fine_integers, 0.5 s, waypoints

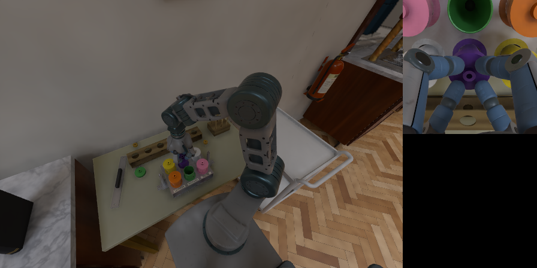R 404 7 127, 0 0 -100, 72 70 0, 26, tips 0 -22 157, 22 0 157, 0 22 158, -22 0 157. Base. Camera 7 125 752, 57 -32 -76, -49 -87 0
40406,661,12717,12247,28918,2,2567,0,-2220,15732,2228,0,15746,0,2246,15763,-2232,0,15735,0,0,0

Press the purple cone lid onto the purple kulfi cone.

40356,592,10989,12253,28927,-19,2488,0,-2176,15849,2178,0,15778,0,2142,15754,-2260,0,15760,-5,1,3
